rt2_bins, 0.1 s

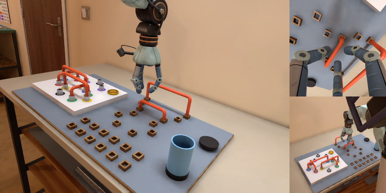R 556 -92 107, 1 0 -100, 100 1 1, 31, tips 0 -24 147, 20 12 147, -21 12 147. Base. Camera 51 -501 362, 72 57 -40, 65 -75 9

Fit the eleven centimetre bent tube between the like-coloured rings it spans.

0 130 118 123 128 128 128 198 128 128 128 128 128 128 128 128 128 128 128 128
